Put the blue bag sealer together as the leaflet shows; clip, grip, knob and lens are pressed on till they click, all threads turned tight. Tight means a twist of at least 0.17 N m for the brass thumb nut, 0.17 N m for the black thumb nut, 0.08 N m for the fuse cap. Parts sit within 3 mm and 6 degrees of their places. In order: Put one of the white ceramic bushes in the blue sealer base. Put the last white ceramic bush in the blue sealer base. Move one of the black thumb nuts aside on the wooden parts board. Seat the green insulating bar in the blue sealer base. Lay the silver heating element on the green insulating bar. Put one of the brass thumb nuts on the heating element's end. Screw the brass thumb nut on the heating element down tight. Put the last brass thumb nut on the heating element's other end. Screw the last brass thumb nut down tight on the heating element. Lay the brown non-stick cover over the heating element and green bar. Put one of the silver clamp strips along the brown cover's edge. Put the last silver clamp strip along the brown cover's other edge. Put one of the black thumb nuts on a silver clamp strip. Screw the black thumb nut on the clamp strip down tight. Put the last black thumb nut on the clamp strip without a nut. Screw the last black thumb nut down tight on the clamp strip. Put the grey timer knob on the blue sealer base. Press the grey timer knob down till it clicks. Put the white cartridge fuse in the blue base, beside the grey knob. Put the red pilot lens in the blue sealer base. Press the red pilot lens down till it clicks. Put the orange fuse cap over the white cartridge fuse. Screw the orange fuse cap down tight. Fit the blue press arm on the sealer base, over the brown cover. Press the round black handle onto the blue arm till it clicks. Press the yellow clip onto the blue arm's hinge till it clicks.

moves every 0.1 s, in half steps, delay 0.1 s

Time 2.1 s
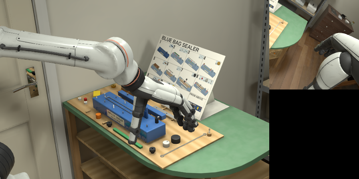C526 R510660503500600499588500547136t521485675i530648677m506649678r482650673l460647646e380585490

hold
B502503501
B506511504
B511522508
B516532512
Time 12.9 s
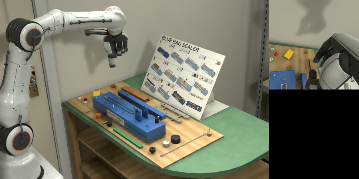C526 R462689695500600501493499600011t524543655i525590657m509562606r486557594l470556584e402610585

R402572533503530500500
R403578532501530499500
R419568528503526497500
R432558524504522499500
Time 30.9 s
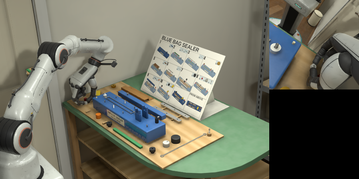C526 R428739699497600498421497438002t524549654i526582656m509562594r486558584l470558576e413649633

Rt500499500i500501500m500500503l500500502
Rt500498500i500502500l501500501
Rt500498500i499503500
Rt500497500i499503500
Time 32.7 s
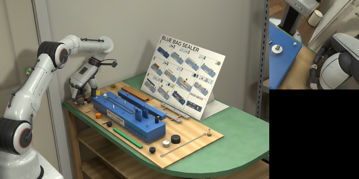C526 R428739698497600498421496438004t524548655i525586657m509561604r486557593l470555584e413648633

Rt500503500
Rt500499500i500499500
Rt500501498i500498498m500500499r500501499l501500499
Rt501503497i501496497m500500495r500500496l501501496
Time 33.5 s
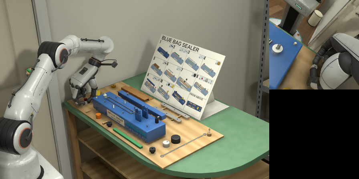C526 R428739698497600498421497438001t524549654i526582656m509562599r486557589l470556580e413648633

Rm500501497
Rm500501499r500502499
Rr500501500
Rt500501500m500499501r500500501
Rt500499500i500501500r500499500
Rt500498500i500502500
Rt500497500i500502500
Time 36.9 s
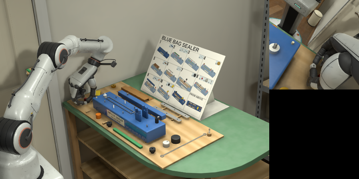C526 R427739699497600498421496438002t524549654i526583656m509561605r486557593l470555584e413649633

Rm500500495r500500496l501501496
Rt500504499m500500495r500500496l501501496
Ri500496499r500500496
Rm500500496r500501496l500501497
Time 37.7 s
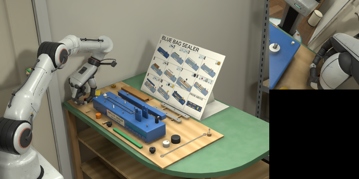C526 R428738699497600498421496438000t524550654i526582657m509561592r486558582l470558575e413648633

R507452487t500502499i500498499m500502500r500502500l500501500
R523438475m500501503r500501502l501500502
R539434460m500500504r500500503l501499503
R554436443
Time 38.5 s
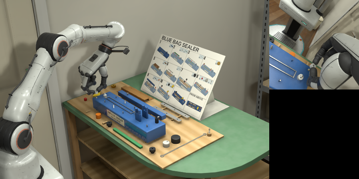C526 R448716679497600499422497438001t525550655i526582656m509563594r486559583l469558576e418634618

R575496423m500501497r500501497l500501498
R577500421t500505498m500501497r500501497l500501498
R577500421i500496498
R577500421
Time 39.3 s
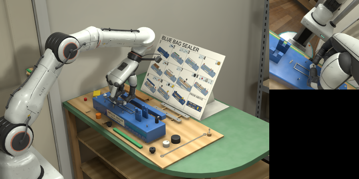C526 R479716649496600499422496438001t524550655i526581656m509564590r486561580l468559573e429632607

R546500453
R529500470
R515502483t501504498i500497499m500500499
R504508493m500500501r500500501
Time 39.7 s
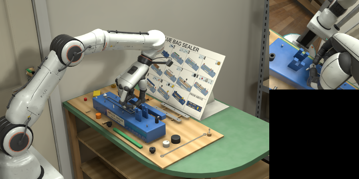C526 R488716640496600498422496438002t524550655i526581656m509564590r486561580l468559573e433633603

R500512497t501502499i500498499m500499503r500499502l501499502
R499508499m500499505r500499503l501499503
Rm500499504r500499504l501499503
Rm500499503l501499503
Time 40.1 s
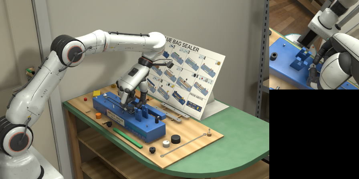C526 R488718639497600498422496438002t525550655i526582657m509563593r486560583l469558575e434633603

hold
hold
R497500500
R496500501500502500500
R497500500
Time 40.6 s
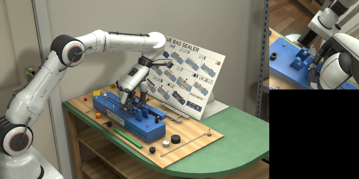C526 R488718640497600497421496438001t525550655i526582657m509562595r486559585l469557577e434633603

hold
hold
R499502499
R499504499
R499504499
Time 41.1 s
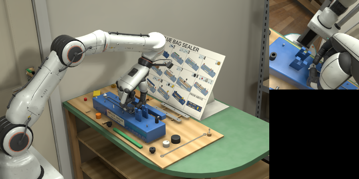C526 R488719640497600498421496439001t525550655i526582657m509562595r486559585l469557577e434633603

R499502499
hold
R500500497
hold
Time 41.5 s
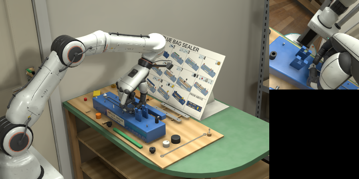C526 R488720640497600498421496439001t525550655i526582657m509562595r486559585l469557577e434634604

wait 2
R499502499
R499508499501498499500
R499510499
R499508499
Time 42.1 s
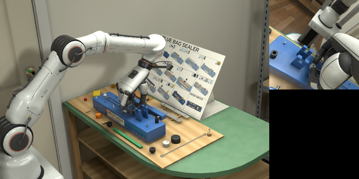C526 R488721640497600498422497438001t525550655i526582657m509562595r486559585l469557577e434634604

R499508499
R499508499
R499506499
R499504499
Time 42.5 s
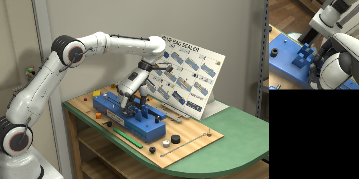C526 R488723640497600498422497438001t525550655i526582657m509562595r486559585l469557577e434634604

R497502497
hold
R500498497
hold
hold
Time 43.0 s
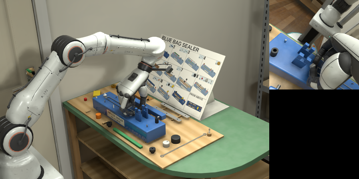C526 R488724640497600498422497438001t525550655i526582657m509562595r486559585l469557577e434634604

Rt500501499i500498499m500500501
Rt500501500i500499500m500500501
Rt500499500i500501500m500500499
Rt500499500i500502500m500500499
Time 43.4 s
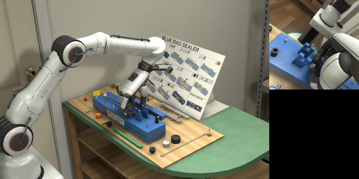C526 R488724640497600498422497438002t524549655i525582657m509562596r486559585l469557577e434634604

Rt500498500i500502500
Rt500497500i499503500
Rt500495500i499506500m500500503r500499502l500499502
Rt500497500m500500506r500500503
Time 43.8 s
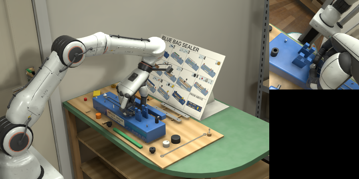C526 R488724640497600498422497438007t524546655i525587657m509562596r486559586l469557578e434634604

Rt500498500m499500508r500501504l500500502
Rm499500506r500500503l501500502
R499498499r500500503l501500502
R499492499m500501502r500500503l500500502
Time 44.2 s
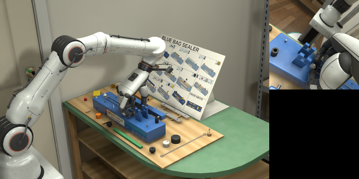C526 R488724640497600498422497438011t524543655i525590657m509561604r486559590l469556581e434634604

R499486499r500499502l500500502
R499480499r500499502l500500502
R499480499m500500501
Rr500499502l501499501
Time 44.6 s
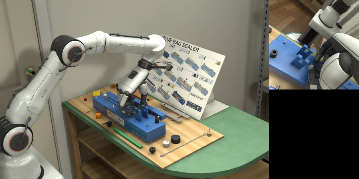C526 R488720640497600498422497438012t524543655i525591657m509562605r486558593l469556583e434633603

R499496499r500499501l501499501
hold
hold
R500488497t500496500i500503499
R500474494
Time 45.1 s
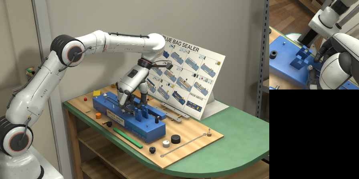C526 R488719640497600498422497438012t524543655i525591657m509562605r486557594l470555584e434633603

R503456486500496500500
R508448470500492500500
R515458447500486500500
R522476421500478500500
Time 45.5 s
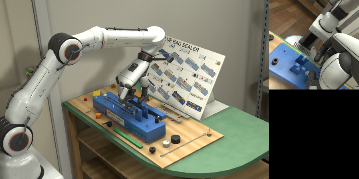C526 R490710634498600498426497433017t524540655i525593656m509562605r486557594l470555584e431629600

R529490400500470500500
R534500388499468499500
R535514383499466499500
R535526383497466500500
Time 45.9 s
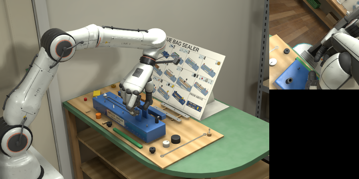C526 R496709614498600499441498419017t524540655i525593656m509562605r486557594l470555584e428624592

R532548395497470500500
R528564413497474497500
R519572435497480497500
R511564459499488499500
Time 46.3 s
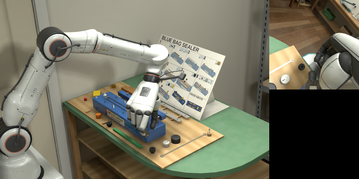C526 R504722592498600499461498408017t524540655i525593656m509562605r486557594l470555584e427620584

R503550480
R500530492
hold
R497502500
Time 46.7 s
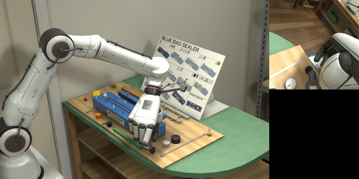C526 R504730590498600499463498407017t524540655i525593656m509562605r486557594l470555584e429621584

hold
hold
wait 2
R500514500
R500530500499500499500
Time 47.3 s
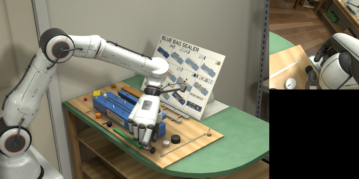C526 R504730590499600499463498407017t524540655i525593656m509562605r486557594l470555584e429621585

R499530499
R499520499
R499512499
R497508500
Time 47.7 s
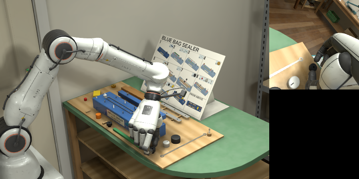C526 R504736590499600498463498407017t524540655i525593656m509562605r486557594l470555584e431623586

R497504500
hold
hold
hold
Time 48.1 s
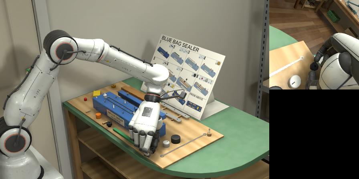C526 R504738590499600498463498407017t524540655i525593656m509562605r486557594l470555584e431623586

hold
hold
hold
R497496500
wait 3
Rt500507500i500495500
hold
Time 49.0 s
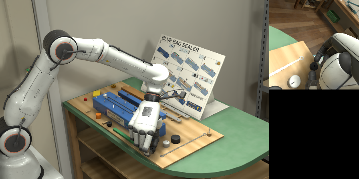C526 R504737590499600498463498407015t524541655i525593656m509562605r486557594l470555584e431623586

Ri500495500
Ri500495500
Rt500497500i500499500
Rt500498499i500499499r500500499
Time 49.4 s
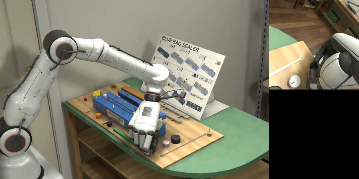C526 R504737590499600498463498407008t524546655i525588657m509562605r486557594l470555584e431623586

Rt501501498i501497498m500500496r500500496l500501497
Rt501505498i501494498l501501496
Rm500500495r500500496
Rm500500495r500500496l501501496
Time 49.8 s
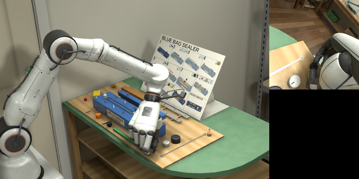C526 R504737590499600498463498407007t525545654i525586656m509562601r486557590l470556581e431623586

Rt500505499r500500496
Ri500496499m500500496r500501496l500501497
Ri501495499m500500496r500501496l500501497
R499496499
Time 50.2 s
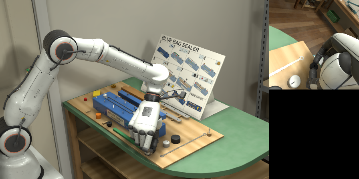C526 R504737590499600498463498407007t524546654i525586656m509562596r486558585l470558577e431623586

R499488499i501495498m500500496r499501496l500501497
R504482496500498500500
R513480488500494500500m500501497r499501497l500501498
R530484477500486500500
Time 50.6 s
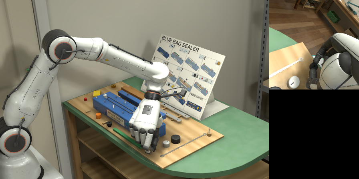C526 R506734589499600498465498407007t524546654i525586657m509562591r486559581l469559573e431622585

R550492463500476500500m500502498r500502499
R560498456500472500500
R558500456501474499500
R545498469501480499500
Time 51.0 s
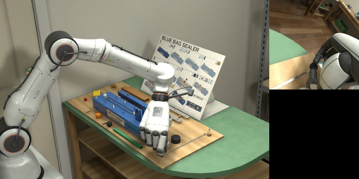C526 R516734582498600498480498402008t524546654i525586657m509564589r486560580l469559573e433623583

R526498481500488497500
R512502492
R502510496499498499500
R499510499
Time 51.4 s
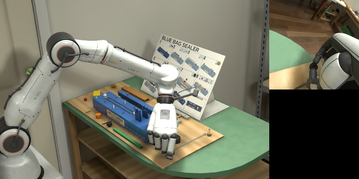C526 R522735579499600499488498401008t524546654i525586657m509564589r486560580l469559573e435624582

hold
hold
hold
R499500499
hold
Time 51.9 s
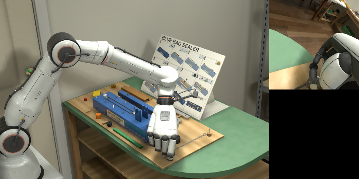C526 R521735579499600498488498401008t524546654i525586657m509564589r486560580l469559573e435624582

R499502499
R497504500
R497506500
R499506499
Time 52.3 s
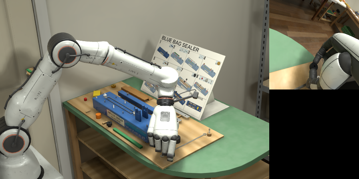C526 R522736579499600498488498401008t524546654i525586657m509564589r486560580l469559573e435625582

R499504499
hold
hold
Rt500503499i500497499
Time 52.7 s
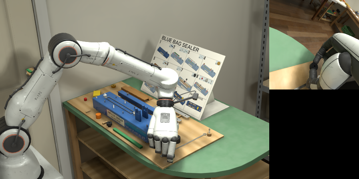C526 R521737579499600498488498401008t524546654i525585656m509564589r486560580l469559573e435625582

Rt499500500i500499500
Rt500499500i500501500
Rt500498500i500502500
Rt501498500i500503500
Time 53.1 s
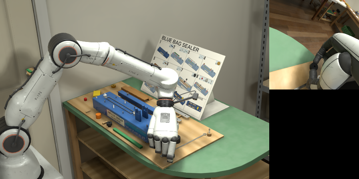C526 R522737579499600498488498401010t524544655i525586656m509564589r486560580l469559573e435625582

Rt501497500i500503500
Rt500497500i499505500m500499502r500499501l500499501
Rt500498500m500499508r500499502l501497504
Rm500497510r500498509l500498504
Rm500498510r500499507l501498508
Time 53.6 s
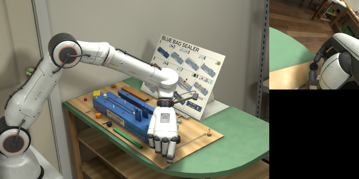C526 R521738579499600498488498401016t524541654i524592657m509563592r486559581l469558574e435625582

R499494499m500500508r500499504
R499488499r500500503l500500504
R499478499m500501503r500500503l500500503
R499470499r500500503
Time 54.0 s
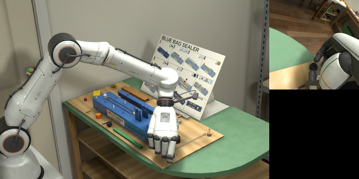C526 R522737579499600498488498401016t524540654i524593657m509562604r486558589l469556582e435625582

R497466500r500500503l501500502
R497466500m500500501l501500501
R497472500r500499502
R499486499
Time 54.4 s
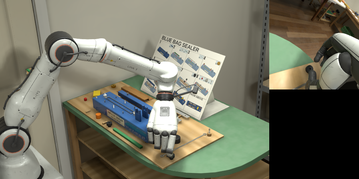C526 R522729579499600498488498401016t524540654i524593657m509562605r486558593l470556584e432622581

hold
hold
hold
Rt505503501i500504502m500500502
Rt535520503i497528510m499503524r500499507l500499502
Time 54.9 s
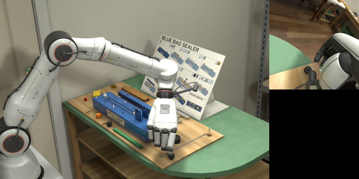C526 R522728579499600498488498401016t524540654i524593657m509562605r486557594l470556585e432622581

Rt560545492i498566507m496538563r497513549l499501523
Rt561568472i507590487m496612562r490573576l489530557
Rt529576455i514575473m499639518r489636541l474592550
Rt495563456i512535480m502611472r492623498l475609513
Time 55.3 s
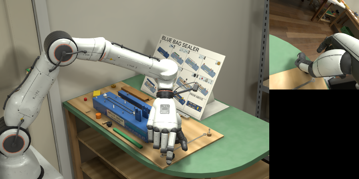C526 R522728579499600498488498401029t586583648i523662664m505606674r483574650l469559615e432623581

Rt484538472i508513488r499566474l483576483
Rt491514489i502499501m500513488l497525485
Rt498490508i493470524m499472519r501491506
Rt493468520i487422541m499404530r503438524l502476513
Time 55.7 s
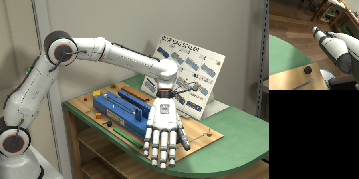C526 R522728579499600498488498401039t584646604i536698644m506715648r475697647l443666630e432622581

Rt477449519i489388530m501360484r508378496l515417510
Rt458439503i496409510m503390441r509382443l524395469
Rt460450492i501452497m502449433r507433431l519425446
Rt473470492i500489498r503484458l513476450
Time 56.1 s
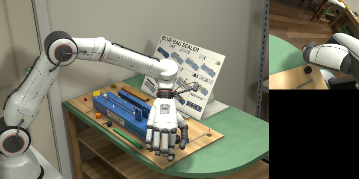C526 R522728579499600498488498401000t551586622i523580680m507567626r485561623l461563621e432623581

Rt488488497i500498499r501498489
Rt495497496i500495499r500500492l501500492
R497492500t498497497i501494498l500500497
R496482501t498498498i501495499
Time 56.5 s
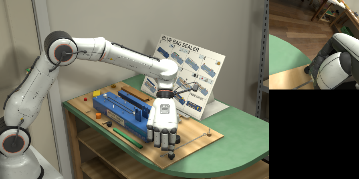C526 R522728579499600498488498401000t532565616i524573678m509562606r486556599l468555586e432623581

R488468508500496500500
R477454522500490500500r500500499
R458454540501484499500
R438472559500478500500
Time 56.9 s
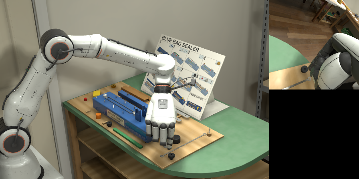C526 R519722581499600498492498400000t530563614i525567677m509562606r486557594l468555585e428620581

R425488575500472500500
R417496581500468500500
R415498581501468501500
R415498581501468501500
